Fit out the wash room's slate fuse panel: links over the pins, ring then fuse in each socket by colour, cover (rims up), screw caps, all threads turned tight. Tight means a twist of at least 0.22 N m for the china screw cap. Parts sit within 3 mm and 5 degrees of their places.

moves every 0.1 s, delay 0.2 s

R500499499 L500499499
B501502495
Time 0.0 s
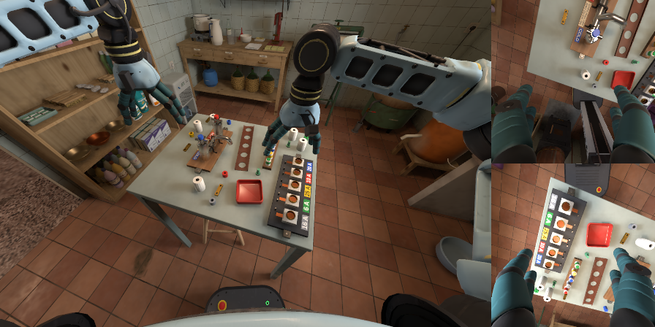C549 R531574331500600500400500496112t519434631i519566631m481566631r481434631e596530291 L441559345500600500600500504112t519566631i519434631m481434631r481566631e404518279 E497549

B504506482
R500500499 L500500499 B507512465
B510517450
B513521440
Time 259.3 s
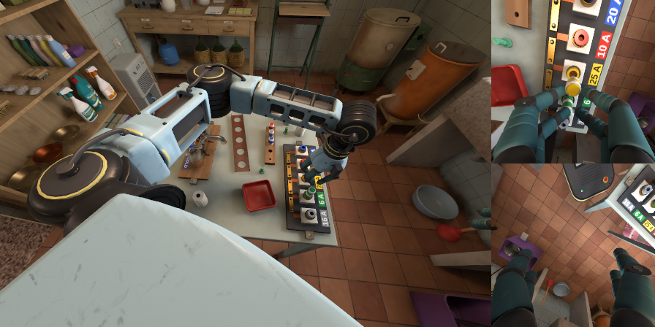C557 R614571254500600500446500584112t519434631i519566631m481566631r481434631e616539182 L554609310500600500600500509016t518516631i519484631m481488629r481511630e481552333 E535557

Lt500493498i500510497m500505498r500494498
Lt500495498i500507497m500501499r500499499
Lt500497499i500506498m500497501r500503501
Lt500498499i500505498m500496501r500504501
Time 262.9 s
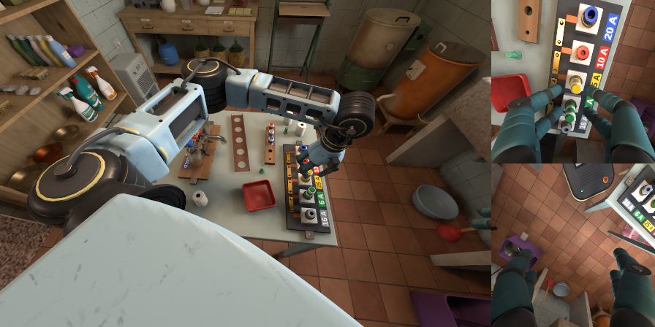C557 R614571254500600500446500584112t519434631i519566631m481566631r481434631e616539182 L550603317500600505600500509031t518524631i519476631m481477631r481523631e476549335 E535557

L468502550498500500500
L468511551498500500500
L469519550
L470524548499500500500
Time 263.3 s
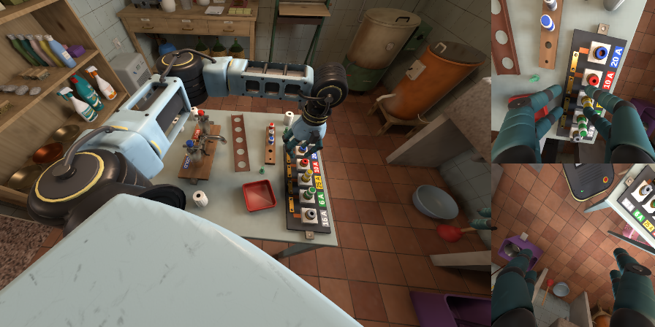C557 R615571254500600500446500584112t519434631i519566631m481566631r481434631e617539181 L540602334500600502600499509031t518524631i519476631m481477631r481523631e464549338 E535557

L472525544499500500500
L475524538
L481518529499500500500
L487513520
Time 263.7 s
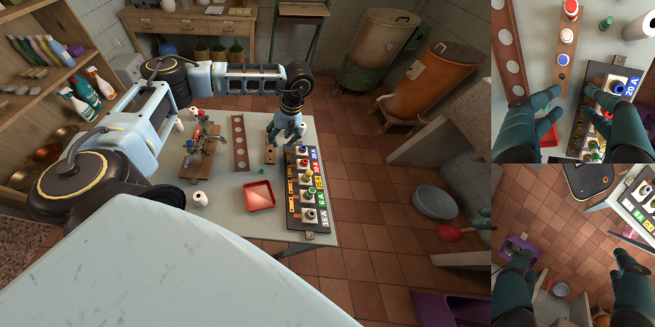C557 R615571254500600500446500584112t519434631i519566631m481566631r481434631e617539181 L531611350500600500600500509031t518524631i519476631m481477631r481523631e455552338 E535557

L493506511
hold
L498500500
hold
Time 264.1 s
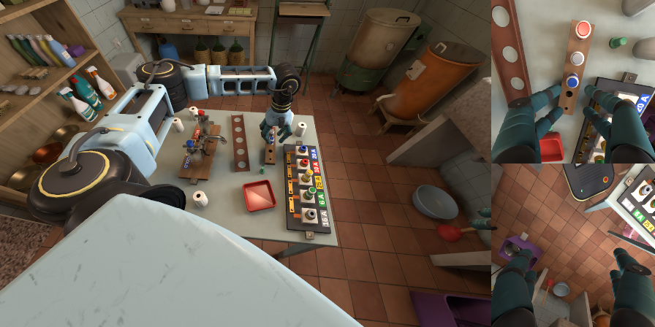C557 R615571254500600500446500584112t519434631i519566631m481566631r481434631e617539181 L528614356500600499600500509031t518524631i519476631m481477631r481523631e453553338 E535557

L499500499
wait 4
L500499499
hold
hold
hold
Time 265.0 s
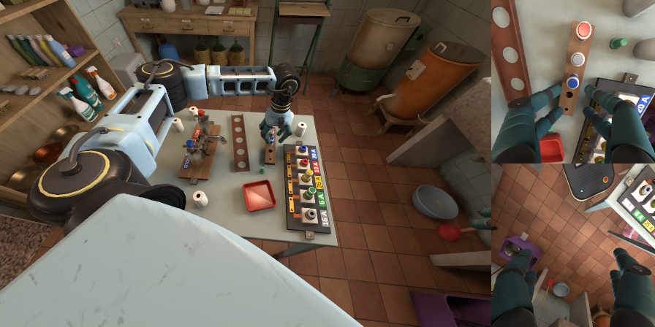C557 R615571254500600500446500584112t519434631i519566631m481566631r481434631e617539181 L528615356500600500600500509031t518524631i519476631m481477631r481523631e453553338 E535557

L499503499
L498506499
L498511499
L498514499
